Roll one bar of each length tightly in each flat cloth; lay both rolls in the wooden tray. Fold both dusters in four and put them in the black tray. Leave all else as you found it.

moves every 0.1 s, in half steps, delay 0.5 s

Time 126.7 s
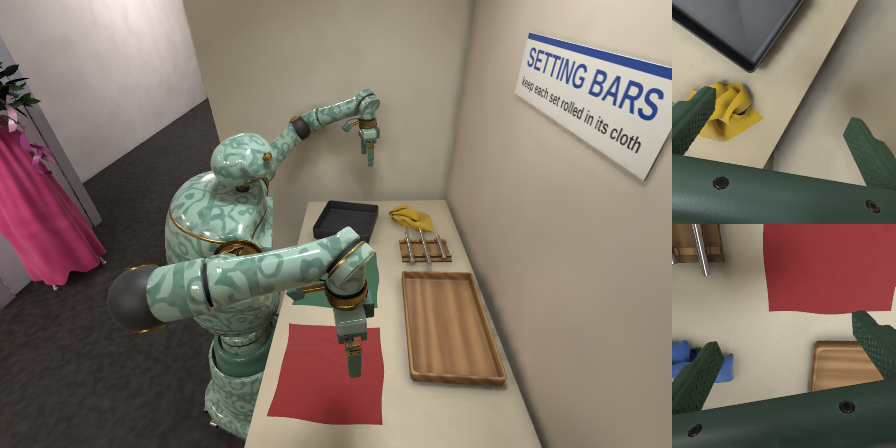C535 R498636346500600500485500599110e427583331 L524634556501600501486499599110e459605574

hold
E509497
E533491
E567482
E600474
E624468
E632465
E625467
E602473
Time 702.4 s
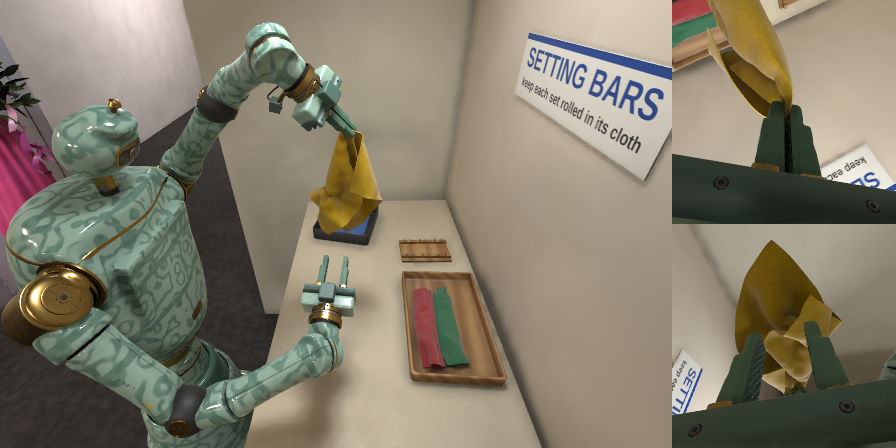C535 R492625399515470594401500516035e416664333 L505558421562574525535445576002e426548455

hold
hold
hold
hold
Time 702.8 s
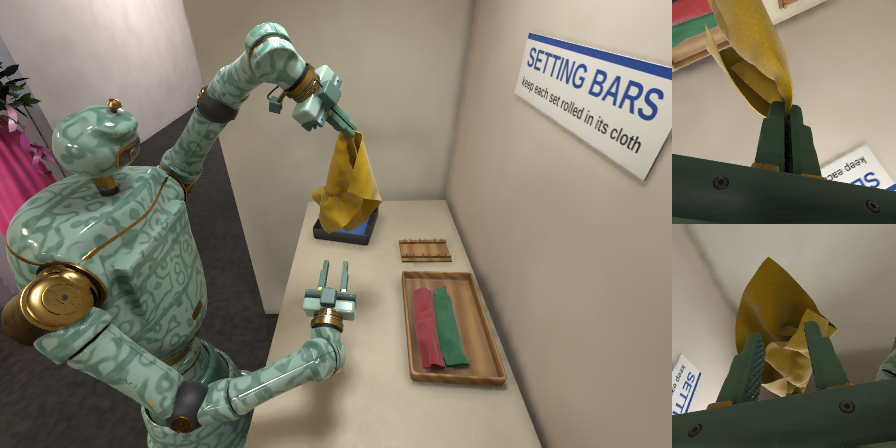C535 R492629400514469594401501515035e416665335 L505558421562574525535445576002e426548455

hold
hold
hold
hold
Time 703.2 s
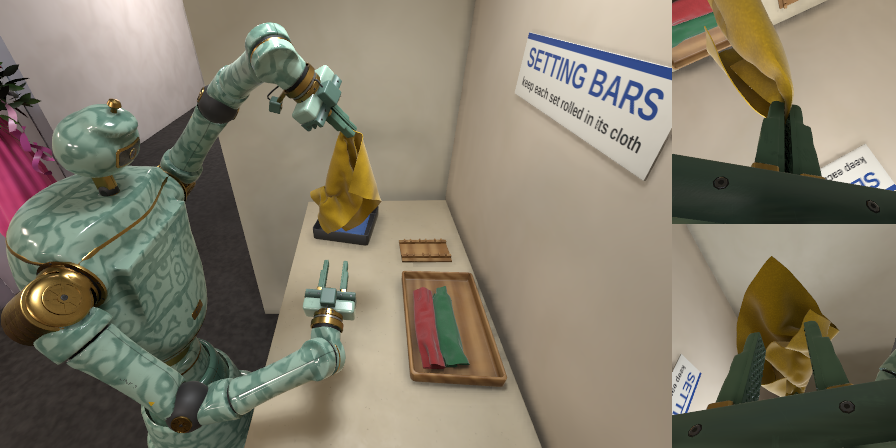C535 R492629400514469594401500515035e416665335 L505558421562574525535445576002e426548455

hold
hold
hold
hold
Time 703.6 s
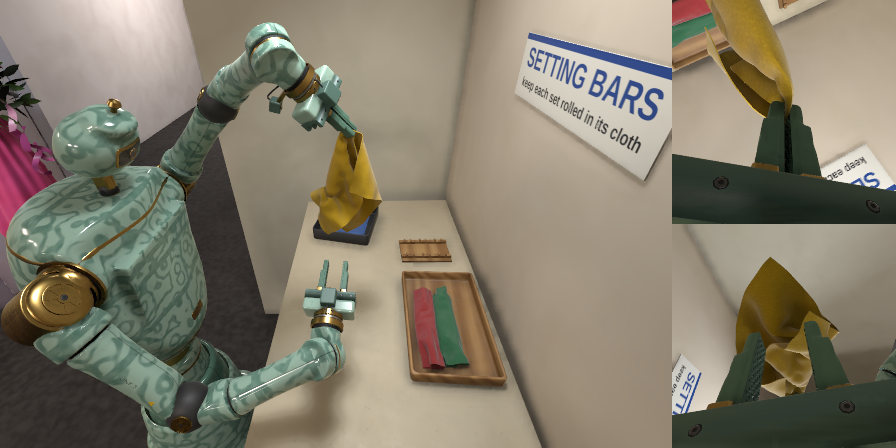C535 R492629400514469594401500515035e416665335 L505558421562574525535445576002e426548455

R500500502502500500500 L494496498502510500500
R500500504 L490494499504520500500
R500500504504500500500 L488492501506524498500
R500498504504500500500 L488492501506524498500
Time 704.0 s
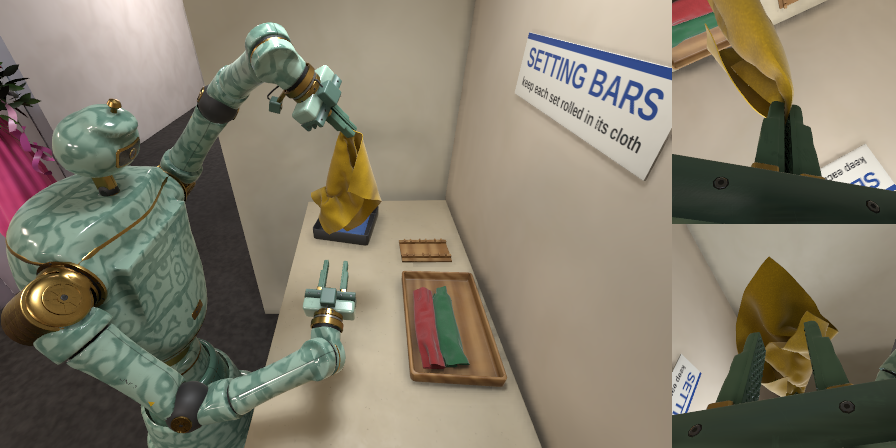C535 R492629400514469594401500515035e416665335 L505558421562574525535445576002e426548455

R500500504504500500500 L488492499506524498500
R500500504 L488492497506524498500
R500500504504500500500 L488492497506524500500
R502498504 L488492499506524500500
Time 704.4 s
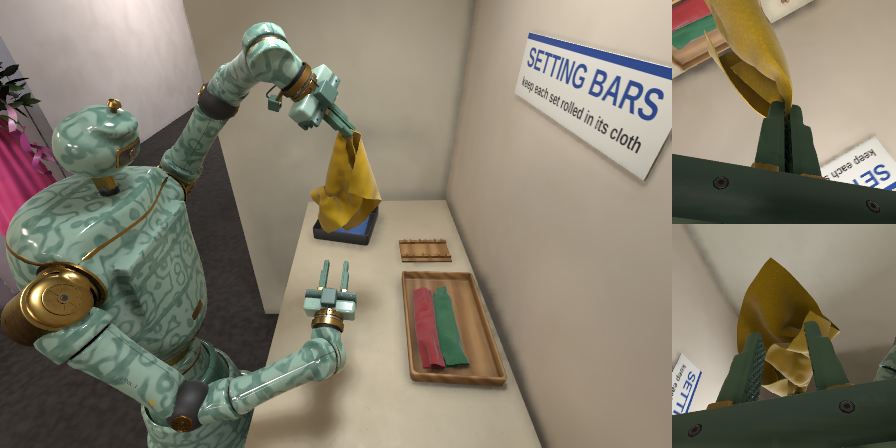C535 R492629401514468594401500515035e416665335 L504557421565573521541443571002e426547458

R502500504504500498500 L490494499506524498500
R500500504504500498500 L488494499506526498500
R500500504504500500500 L488494499506526500500
L488492497506524500500
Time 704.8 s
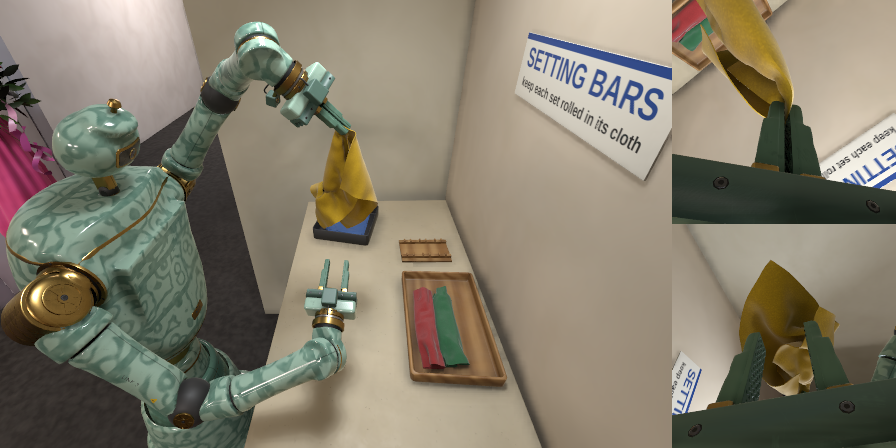C535 R493629402514465593401500515035e416665337 L502556420569571512553439558002e425545467

R500498502504500500500 L488494497506524498500
R500500502 L486494497506524498500
R500500504504500500500 L486494499506524498500
R502498504 L488492499506524498500
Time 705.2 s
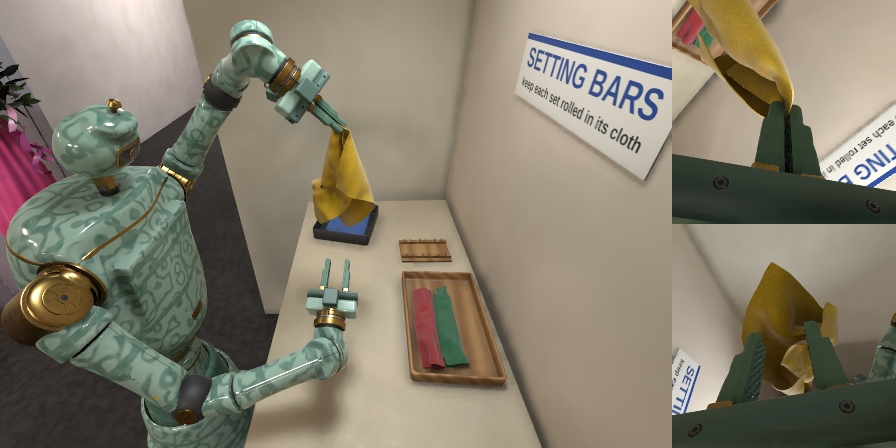C535 R493629402513463592401501514035e416665339 L500555420571570503561436547002e425545473

R502500504504500500500 L488494497506524500500
R500500504504500498500 L488494499506524500500
R500500504504500498500 L486494499506524498500
R500498504504500500500 L486494499506524498500
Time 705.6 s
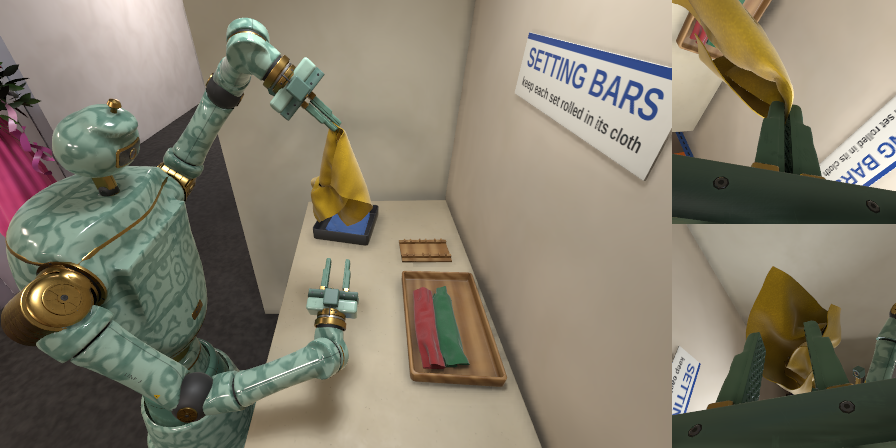C535 R494629403513460591401500514035e416666341 L497553419572569493567433531002e425546480

R500498504 L486492497506524498500
R500500502502500500500 L486492497506524498500
R500500502504500500500 L486494497506526498500
R500500504504500500500 L486494499506526498500
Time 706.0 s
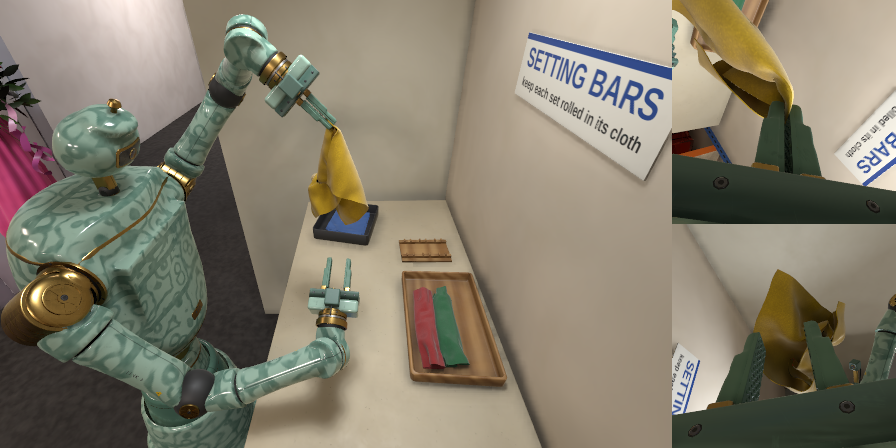C535 R494629404513458590401501514035e417665342 L495552419571569484571431515002e425547484

R502500504504500500500 L486494499506524498500
R502500504504500498500 L486494497506524498500
L486494497506524500500
R500498504504500500500 L486494499506524500500
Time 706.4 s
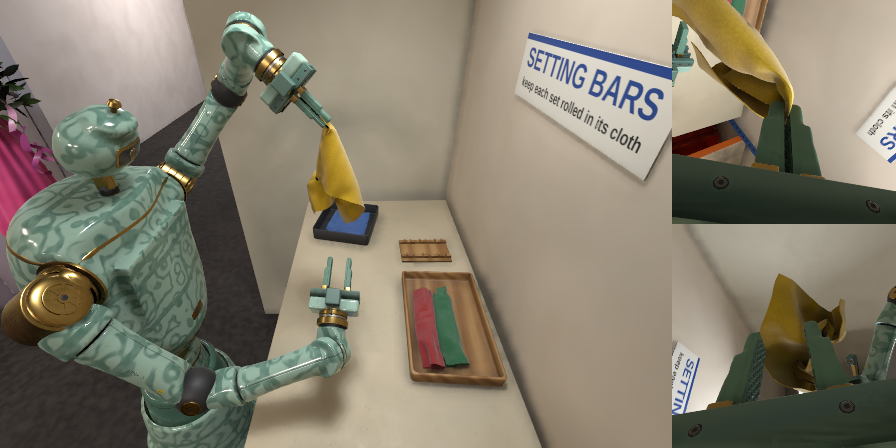C535 R494629404513456589401500514035e417665343 L492551418568569476571430501002e425548487

L484494499506524498500
R500500504504500500500 L484494499506524498500
L484494499506524498500
R500500502504500500500 L486494499506524498500
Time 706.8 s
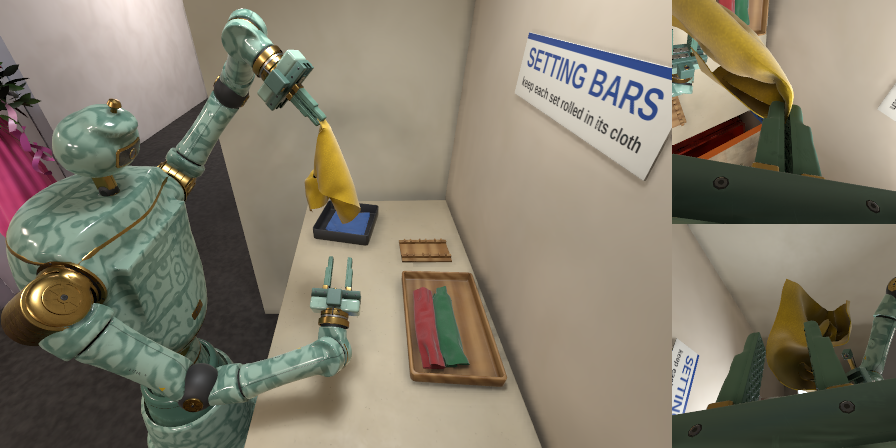C535 R495630405512453588401501514035e417665345 L489550418564569467569429485002e425549490

R500498502 L492496499
L496500498502506500500
hold
hold
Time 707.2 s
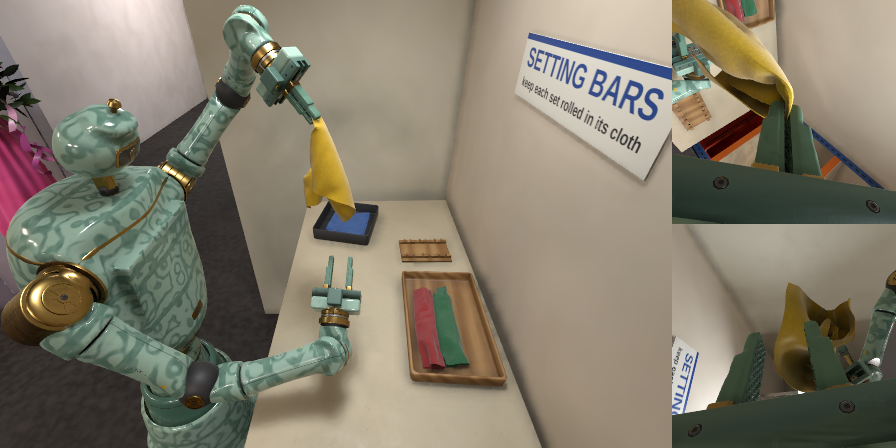C535 R495630406512451586401500514035e417665347 L487549417558570459564429471002e425550492

hold
hold
L498498500
hold
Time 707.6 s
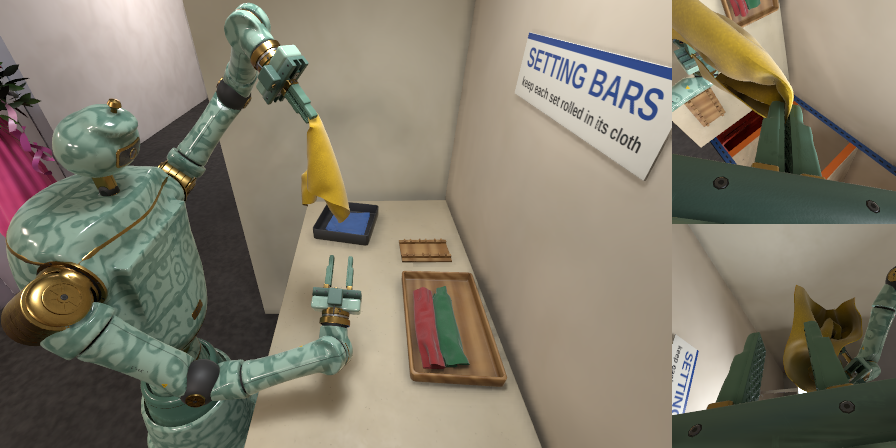C535 R495630406512450586401500514035e417665348 L485549417555571456561430463002e426551493

hold
hold
hold
hold
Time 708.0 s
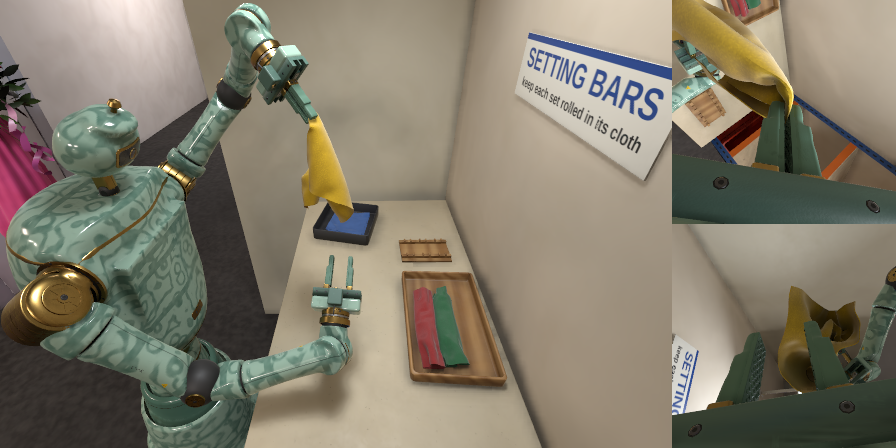C535 R495630406512450586401500514035e417665348 L485549417555571456561430463002e426551493

hold
hold
hold
hold
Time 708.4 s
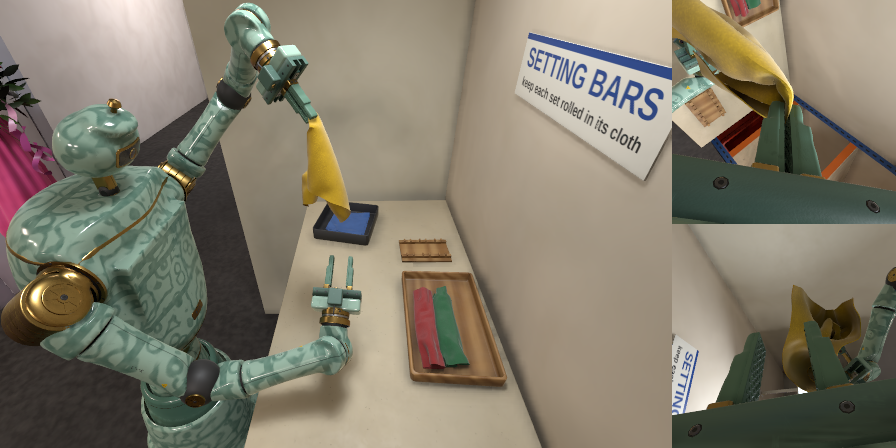C535 R495630406512450586401500514035e417665348 L485549417555571456561430463002e426551493

hold
hold
hold
hold
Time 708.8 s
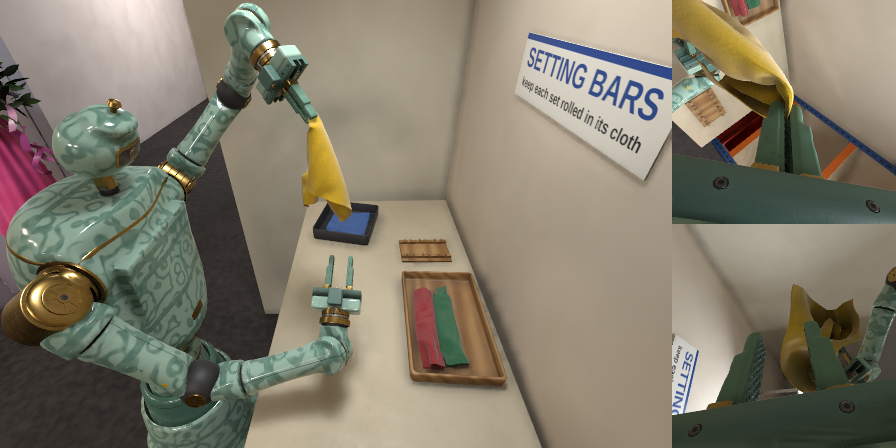C535 R495630406512450586401500514035e417665348 L485549417555571456561430463002e426551493

hold
hold
hold
hold
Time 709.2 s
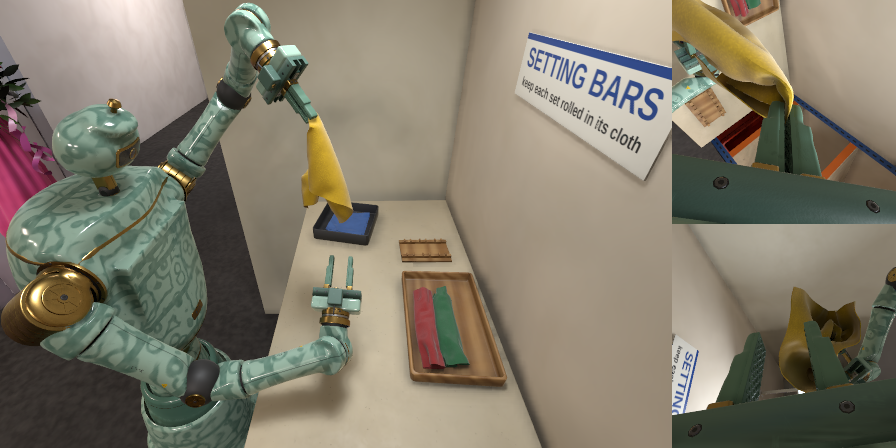C535 R495630406512450586401500514035e417665348 L485549417555571456561430463002e426551493

hold
hold
hold
hold
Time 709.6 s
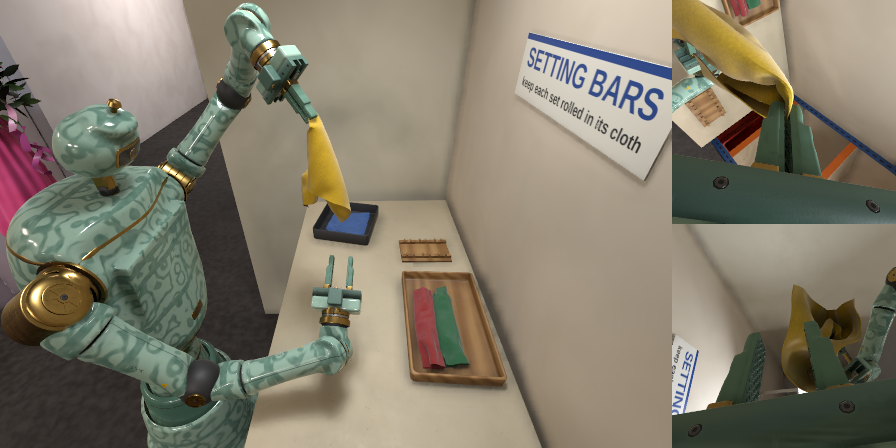C535 R495630406512450586401500514035e417665348 L485549417555571456561430463002e426551493

hold
hold
hold
hold
R500496506
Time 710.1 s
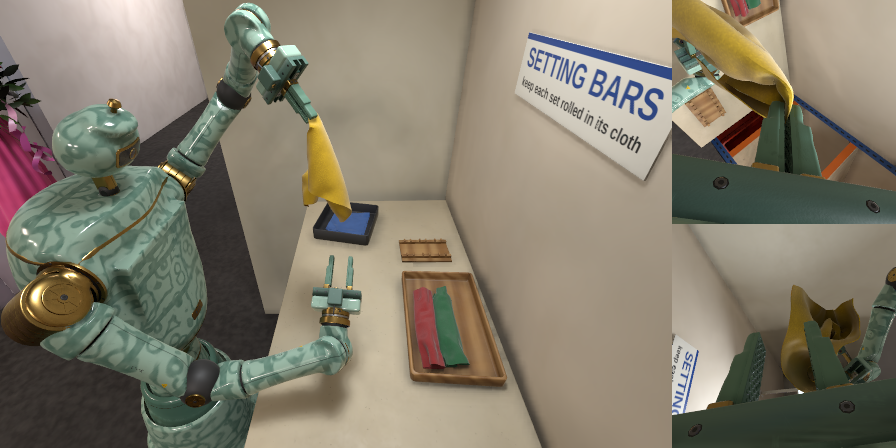C535 R495630406512450586401500514035e417665348 L485549417555571456561430463002e426551493

R500484534510492499500e515486539
R498470564518482499497e530470566
R499462582522478497500
R499462578520480499500
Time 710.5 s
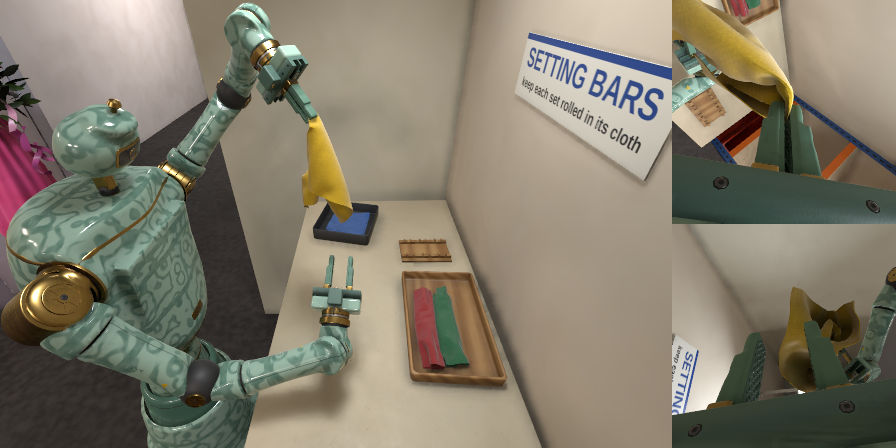C535 R495630406512450586401500514035e417665348 L485549417555571456561430463002e426551493

R498468558514486499500
R498476536506494500500
R499482522502498500500
R499484520
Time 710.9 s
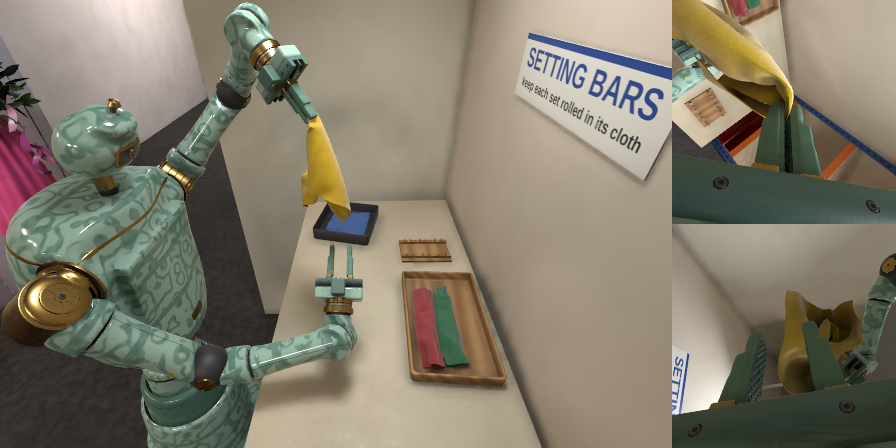C535 R495626415505443582400500506032e420662355 L485549417555571456561430463002e426551493

R499486520
R499484518
R499484516
R499484516
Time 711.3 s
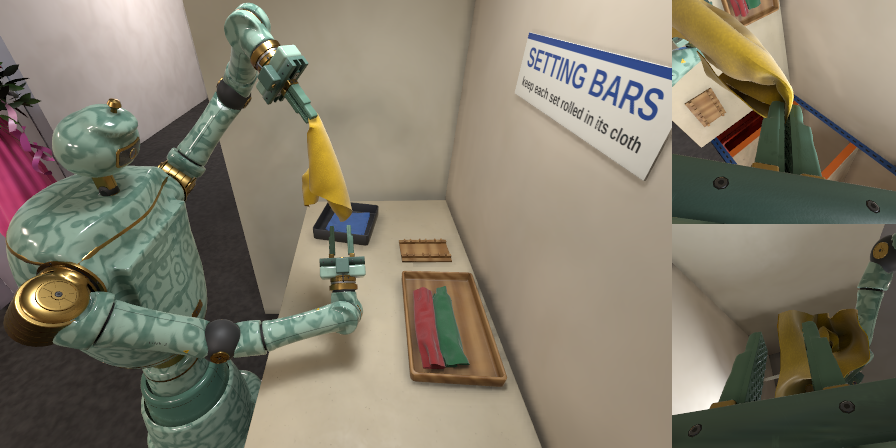C535 R495620426498436577400500497032e426654365 L485549417555571456561430463002e426551493

R499490512
hold
hold
hold
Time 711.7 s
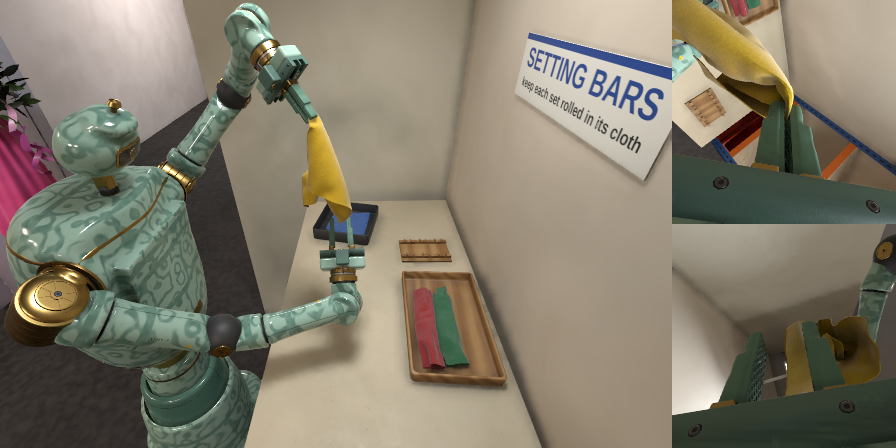C535 R495617430497436576400500497032e427652367 L485549417555571456561430463002e426551493

R498498498500500500492
R498498500
R498500500500500500492
hold
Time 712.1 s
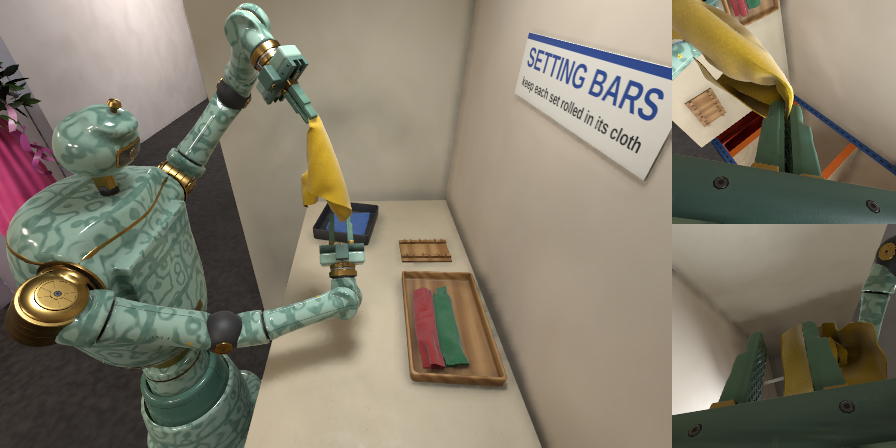C535 R495615432497436576400500497032e427651369 L485549417555571456561430463002e426551493

R500498500500500500493
R500498500
R498498500500500500497
hold
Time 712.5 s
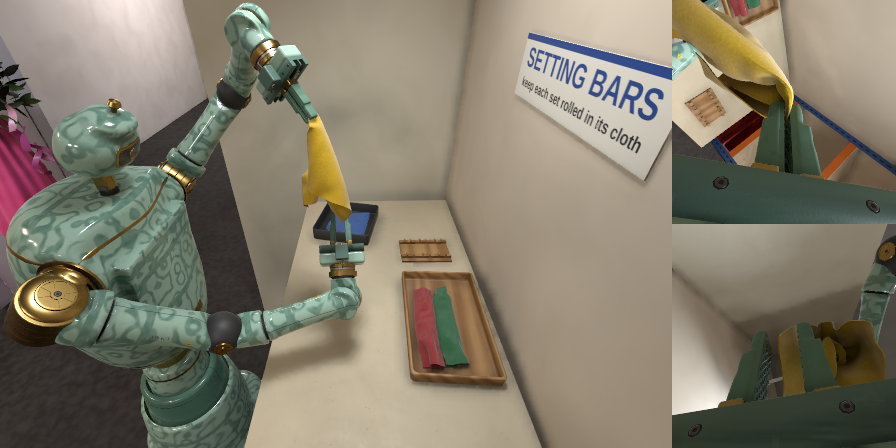C535 R495615432498436576400500497016e427651369 L485549417555571456561430463002e426551493

R498500500500500500497
R500500500
hold
hold
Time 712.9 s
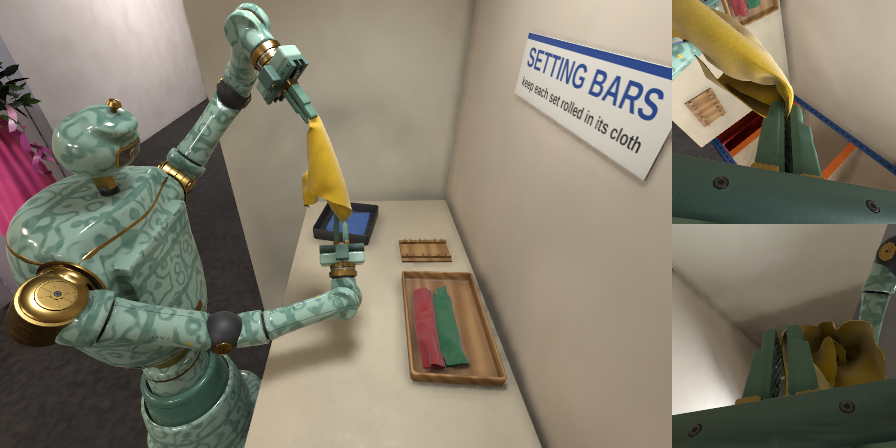C535 R495615432498436576400500497002e427651369 L485549417555571456561430463002e426551493

hold
hold
hold
hold
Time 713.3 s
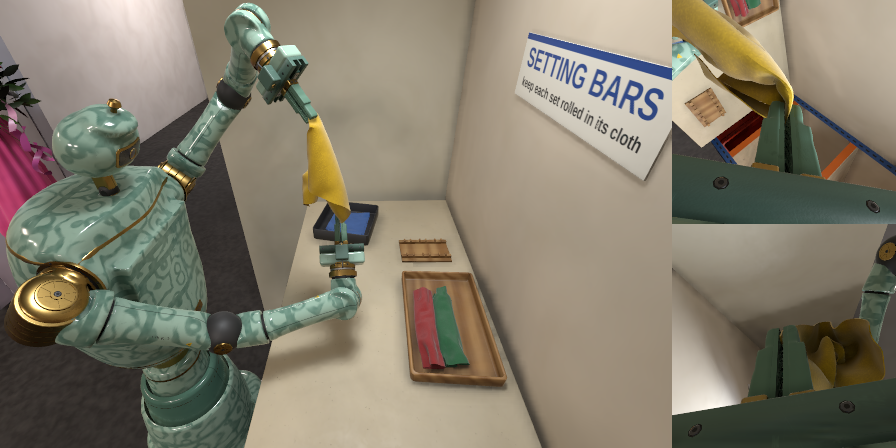C535 R495615432498436576400500497002e427651369 L485549417555571456561430463002e426551493

R499490486488508495500 L501502508500504496500
R500480472477516489500 L503508518502508494500
R500476464471520488500 L503510522501510492500
R500476464473520488500 L503508520501510492500
R498476464473520486500 L503508522499510492500
R500476464475520486500 L503510522499510492500
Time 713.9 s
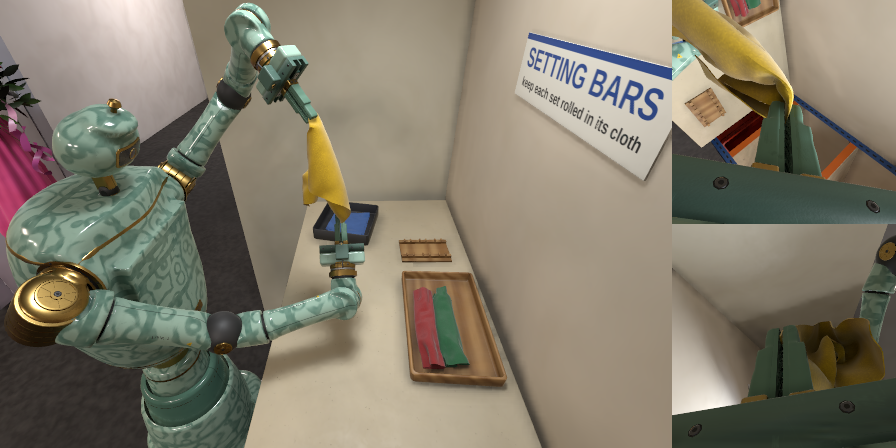C535 R495615432498436576400500497002e427651369 L485549417555571456561430463002e426551493

R500476462473520488500 L505510522501510492500
R500476462473520488500 L505510520501512492500
R502476462473520486500 L503510520501512492500
R502476462473520486500e508484437 L503508520501510492500
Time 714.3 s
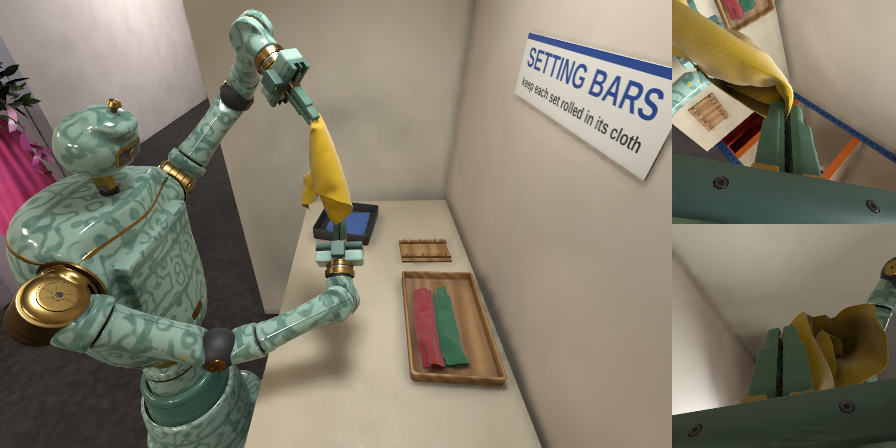C535 R496611425504451587401509509002e425656359 L486551421556568453555427459002e426554499

R502476462473520488500 L503510522499510492500
R502476462473520488500 L503510520499510492500
R502476462473520488500 L503510520501510492500
R502476462473520488500 L503510518501510492500
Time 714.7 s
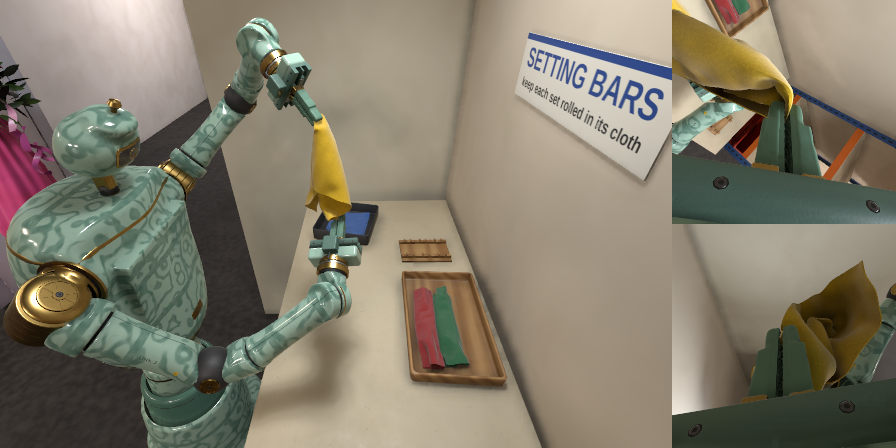C535 R496606418514468594405521521002e426657348 L487553425556565449547424455002e426558505

R501474460473520488500 L503512516501510492500
R502474462471520488500 L505514514499510492500
R502472468471520488500 L505514514499512492500
R502468470473520488500 L505516512501512492500
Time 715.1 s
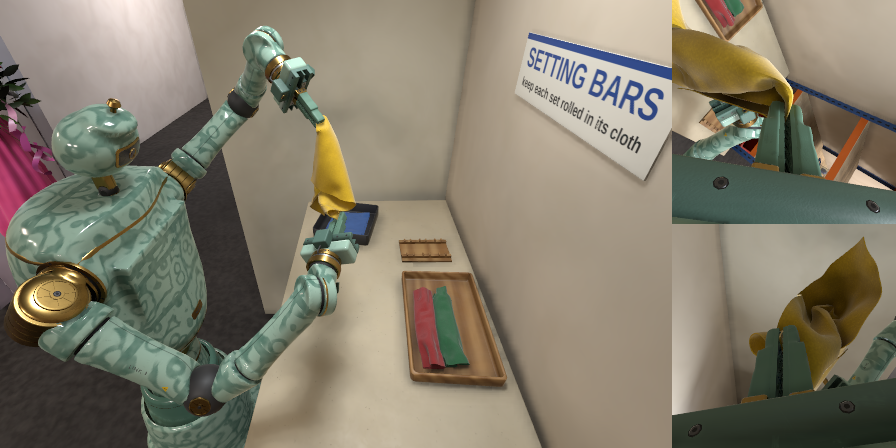C535 R496601410526484595411535530002e428653336 L488555430556562445539422451002e426563510

R500466476471516490500 L505516512501510490500
R501462478467512492500 L505520510501510490500
R501460482466510494500 L505522510499510492500
R501458484466510494500 L505524508499510492500
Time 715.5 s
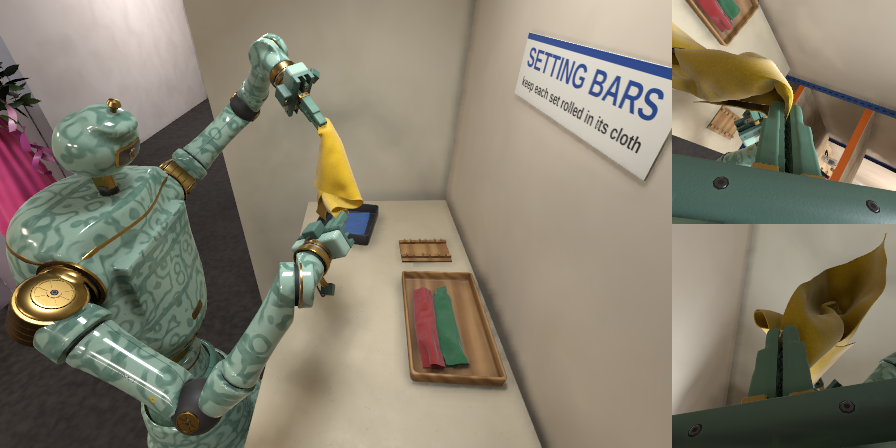C535 R497597402539500592420549534002e429646325 L489558433555559441531420448002e426567514

R501458486466510494500 L506526504501512492500
R499456488466510494500 L506526502501512490500
R499454488466510494500 L506526502501510490500
R499454488466510494500 L506528502501510492500
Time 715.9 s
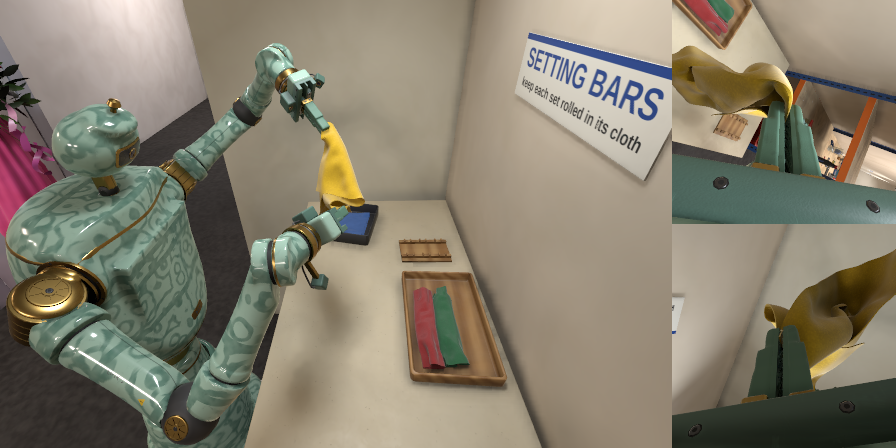C535 R498590396550516585428562531002e433635318 L491562436554556437521419445002e426572518

R501454488466510494500 L506530500501510492500
R501454488466510496500 L506528500501510492500
R499452486466510494500 L506528500501510490500e495518512
R499452486466510494500 L504528500499510490500
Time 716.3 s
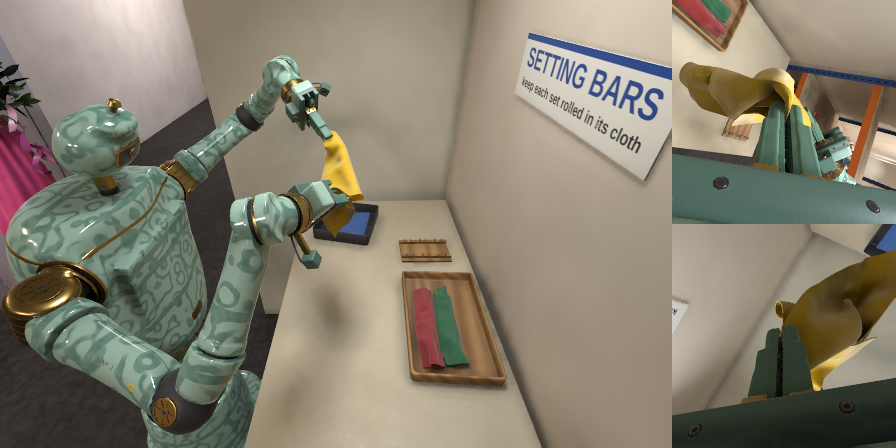C535 R498581393557534575433572519002e437618315 L492568436552553433512418443002e426577521

R499452488466510494500 L504528500499512492500
R499454488466510494500 L506528500501512492500
R499454486466510494500 L506528500501510492500
R499454486468508494500 L504526500501510492500
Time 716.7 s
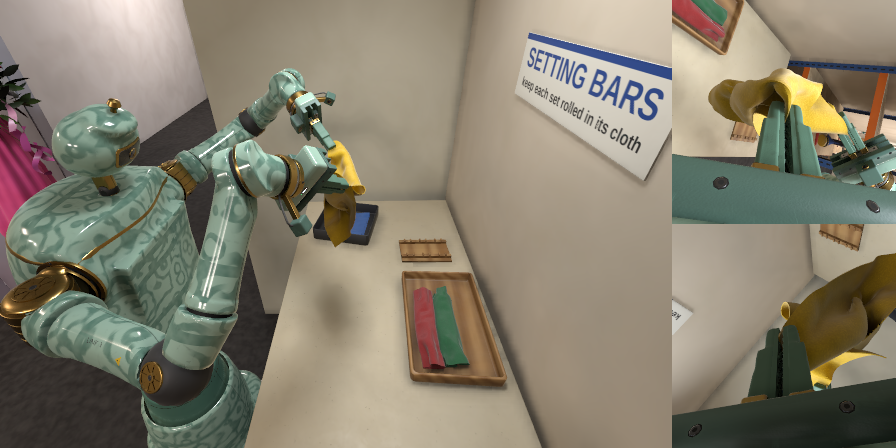C535 R499572391564548560437577505002e439600316 L494574437550551430502419442002e426582523

R497468492480506495500 L502516500500506494500
hold
hold
R500500498
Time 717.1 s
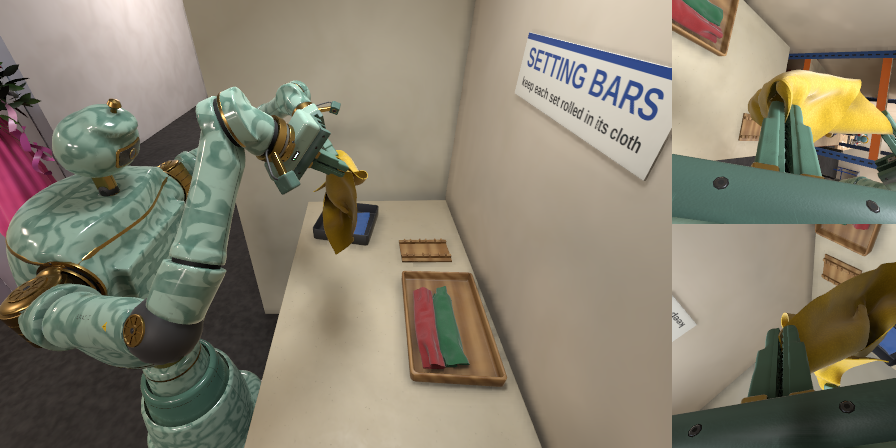C535 R499562388570558541440579490002e438584321 L495580437548548427492419442002e426586525

hold
hold
L498500500500500500522
hold
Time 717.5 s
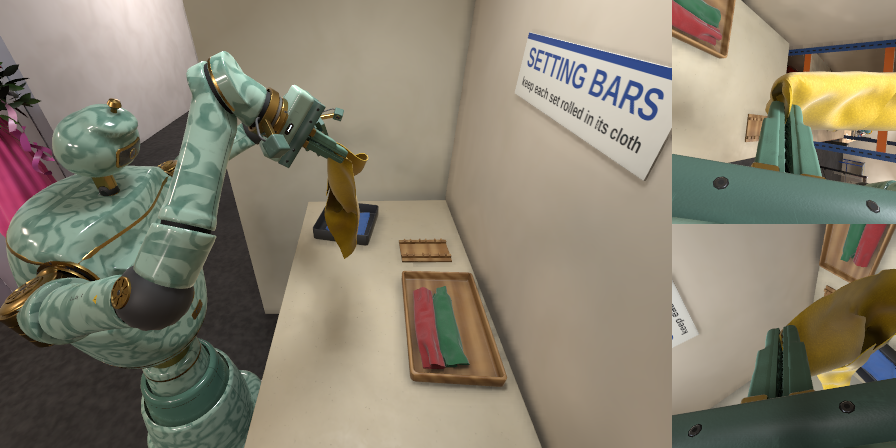C535 R499556386574561529442579480002e436575326 L496584437546547425487420442002e426589526

hold
hold
hold
hold
